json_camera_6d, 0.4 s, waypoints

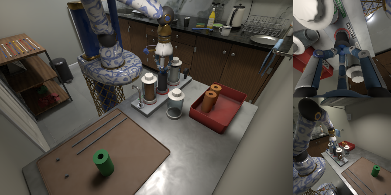R 88 -152 760, 4 74 67, 22 -66 72, 10, tips 0 -13 146, 11 6 146, -12 7 146. Base. Camera 582, -4 -74 -67
{"arm": {"position": [0.088, -0.152, 0.760], "rotation": [-0.974, -0.121, 0.190, 0.222, -0.660, 0.718], "gripper": 0.010, "thumb": [0.000, -0.013, 0.146], "index": [0.011, 0.006, 0.146], "middle": [-0.012, 0.007, 0.146]}, "base": [0.000, 0.000, 0.000]}

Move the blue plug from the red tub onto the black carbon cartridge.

{"arm": {"position": [0.088, -0.144, 0.768], "rotation": [-0.974, -0.122, 0.191, 0.223, -0.659, 0.718], "gripper": 0.000, "thumb": [0.000, -0.002, 0.140], "index": [-0.004, -0.002, 0.137], "middle": [0.003, -0.002, 0.136]}, "base": [0.000, 0.000, 0.000]}
